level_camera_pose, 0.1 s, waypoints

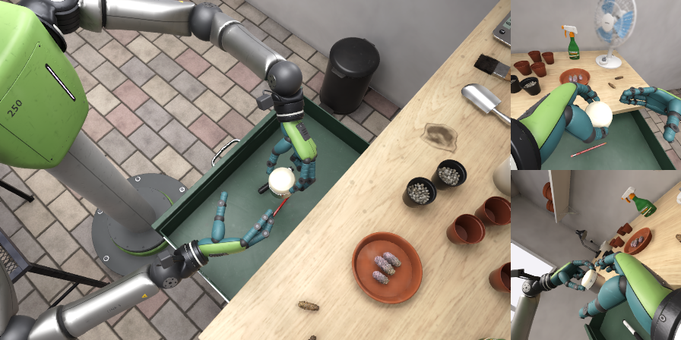R -30 795 241, 40 -10 91, 91 -4 -40, 95, tips 15 -8 124, 21 102 126, 4 102 125, -13 103 122, -28 102 104. L 54 797 308, -39 77 -50, -78 1 62, 54, tips 15 -12 124, 24 -80 125, 6 -82 125, -10 -42 56, -22 -42 51. Camera 1124, -1 92 38, 100 1 0
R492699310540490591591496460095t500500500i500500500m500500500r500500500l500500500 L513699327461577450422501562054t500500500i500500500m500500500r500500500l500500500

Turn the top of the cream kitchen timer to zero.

R494705316514491599599498486095l500500501 L500696333455577454429501570040t503463491i497519497m500519495l501501501
